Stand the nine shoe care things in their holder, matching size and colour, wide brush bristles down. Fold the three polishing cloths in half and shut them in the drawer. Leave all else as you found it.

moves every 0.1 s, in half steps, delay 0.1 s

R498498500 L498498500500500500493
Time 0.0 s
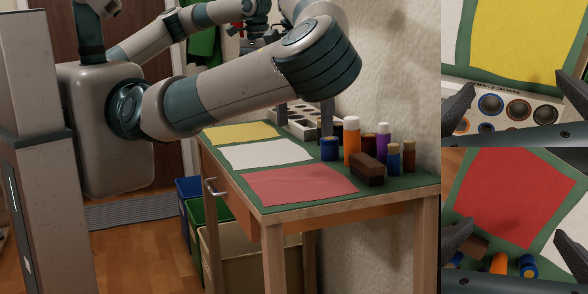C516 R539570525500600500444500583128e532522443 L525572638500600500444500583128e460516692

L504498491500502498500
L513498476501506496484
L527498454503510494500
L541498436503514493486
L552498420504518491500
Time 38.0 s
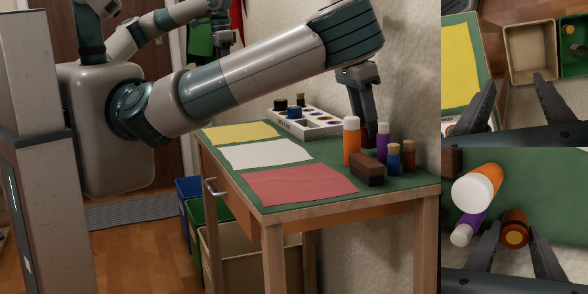C516 R581582555520598504478500597043e549515469 L499568684500600500478500598060e422521715

R468452571
R461472590e514452586
R457480600e512454596
R456484602e510456600
R454486601
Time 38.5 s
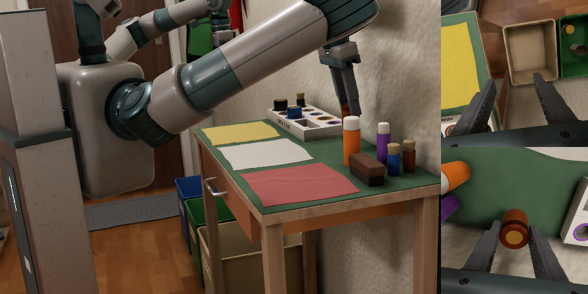C516 R574573573520598504478501597043e551505484 L499568684500600500478500598060e422521715

R454486601
R454486601
R456486602e496472605
R456484602e492474606
R454486601e488478606
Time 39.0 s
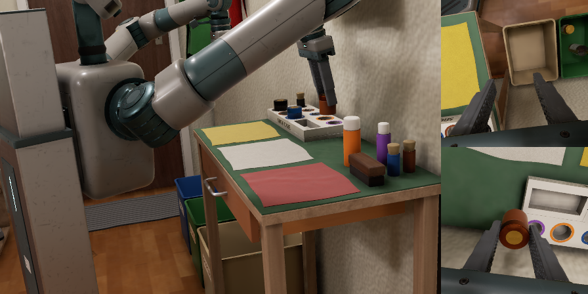C516 R565570596520598504478501597043e552497507 L499568684500600500478500598060e422521715

R454486601e486484605
R458488602e482488606
R460490602e480492606
R462494603e478498606
R460498604e476504607
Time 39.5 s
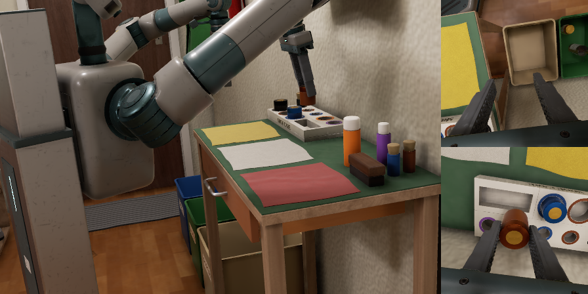C516 R556568620520598504478501597043e548493531 L498568684500600500478500598060e422521715

R460498602e472508607
R462498603502500498500e468510604
R465504597e467516600
R467512587e471522590
R476534561e486528564
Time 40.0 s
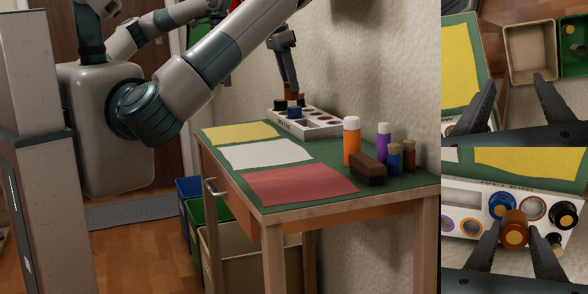C516 R548569643520598504478501598043e541494555 L498568684500600500478500598060e422521715

R488552530e501530539
R497552507
R500540500
R498522498
hold
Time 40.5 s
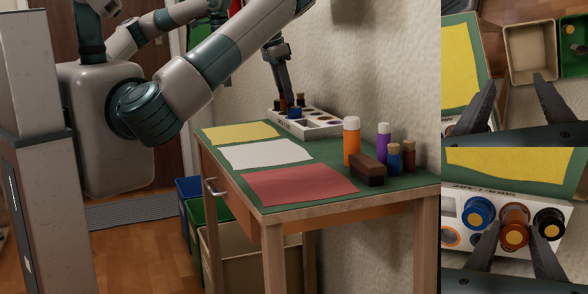C516 R545579650520598504478500598043e540499563 L498568684500600500478500598060e422521715

hold
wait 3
R501498496
R501498494
hold
R501498496
